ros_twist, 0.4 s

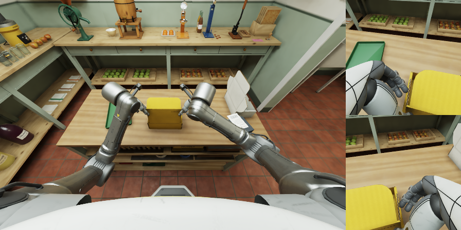R 548 -54 964, -6 53 -85, 78 -50 -37, 40, tips 14 24 134, 24 80 135, 6 80 135, -12 80 131. L 549 154 965, -6 -53 -85, -79 -49 37, 38, tips 14 -24 134, 25 -79 135, 7 -79 135, -11 -43 71. Base. Head 0 52. Camera 130 0 1475, 61 0 -79, 0 -100 0

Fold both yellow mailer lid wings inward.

right_twist: {linear: {x: 0.061, y: 0.013, z: -0.034}, angular: {x: 0.05, y: 0.18, z: -0.07}}
right_gripper: {position: 0.042}
right_thumb: {thumb_x: -0.003, thumb_y: -0.024, thumb_z: 0.003}
right_index: {index_x: 0.002, index_y: 0.010, index_z: 0.002}
right_middle: {middle_x: 0.000, middle_y: 0.000, middle_z: 0.002}
right_ring: {ring_x: 0.000, ring_y: 0.000, ring_z: 0.000}
left_twist: {linear: {x: 0.062, y: -0.013, z: -0.033}, angular: {x: -0.06, y: 0.16, z: 0.07}}
left_gripper: {position: 0.041}
left_thumb: {thumb_x: -0.002, thumb_y: 0.023, thumb_z: 0.002}
left_index: {index_x: 0.002, index_y: -0.008, index_z: 0.000}
left_middle: {middle_x: 0.000, middle_y: -0.010, middle_z: 0.002}
left_ring: {ring_x: 0.000, ring_y: 0.000, ring_z: 0.007}
cmd_vel: {linear: {x: 0.000, y: 0.000}, angular: {z: 0.000}}
head: {pan: 0.00, tilt: 0.00}
